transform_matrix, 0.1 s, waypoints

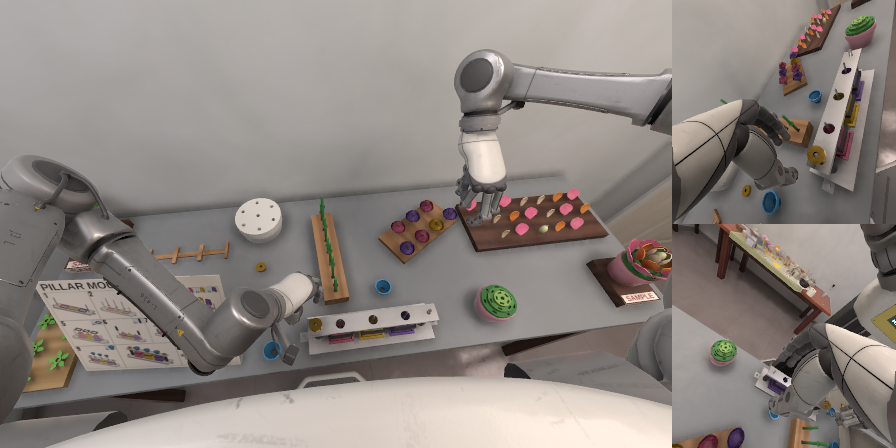R 452 -322 340, 0 0 -100, -100 -1 0, 58, tips 13 14 134, 26 88 136, 7 88 135, -11 44 71. L 331 41 157, 1 1 -100, -77 64 0, 44, tips 14 -21 134, 25 -81 135, 7 -81 135, -11 -44 71. Base. Head -6 55. Camera 127 -10 784, 56 -6 -82, -11 -99 0
right matrix: 0.007 -1.000 -0.003 0.452 -1.000 -0.007 0.000 -0.322 0.000 0.003 -1.000 0.340; gripper: 0.058; thumb: 0.013 0.014 0.134; index: 0.026 0.088 0.136; middle: 0.007 0.088 0.135; ring: -0.011 0.044 0.071
left matrix: -0.641 -0.768 0.005 0.331 -0.768 0.641 0.008 0.041 -0.010 0.001 -1.000 0.157; gripper: 0.044; thumb: 0.014 -0.021 0.134; index: 0.025 -0.081 0.135; middle: 0.007 -0.081 0.135; ring: -0.011 -0.044 0.071
base: 0.000 0.000 0.000
head: -0.106 0.965

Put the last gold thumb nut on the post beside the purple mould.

right matrix: 0.007 -1.000 -0.003 0.452 -1.000 -0.007 -0.001 -0.322 0.001 0.003 -1.000 0.341; thumb: 0.012 0.013 0.134; middle: 0.008 0.088 0.135
left matrix: -0.802 -0.597 0.004 0.371 -0.597 0.802 -0.001 0.071 -0.002 -0.003 -1.000 0.161; thumb: 0.013 -0.021 0.134; ring: -0.011 -0.043 0.071
head: -0.096 0.965
